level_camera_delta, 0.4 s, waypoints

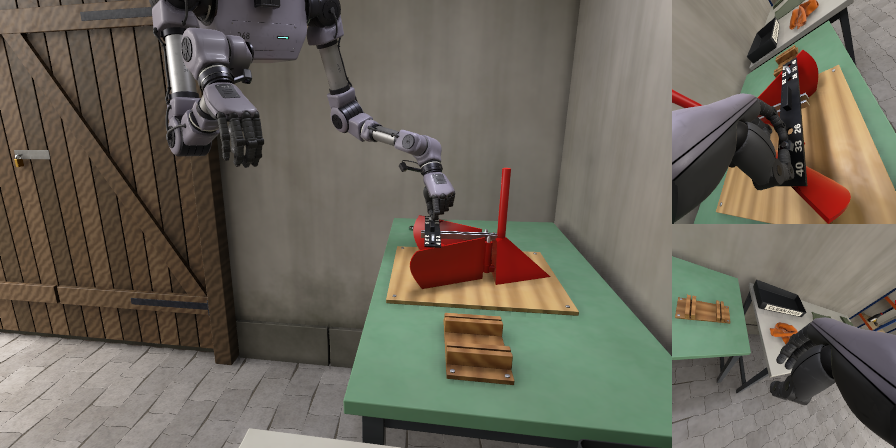R -172 121 840, 0 100 0, 62 0 -78, 27, tips 15 26 125, 22 68 126, 5 68 125, -13 68 121, -33 69 109. L 283 387 1297, 1 100 1, -19 -1 98, 4, tips 15 -33 108, 22 -59 110, 5 -45 63, -12 -42 56, -28 -40 51. Base. Camera 516, -1 29 96, 100 3 0

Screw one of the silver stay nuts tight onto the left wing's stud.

R500500500500500500501t500501500i500501500m500499500r500500500l500500500 L498501498500595502496t502492496i499510494m500500500r500500500l500501500 B500500500
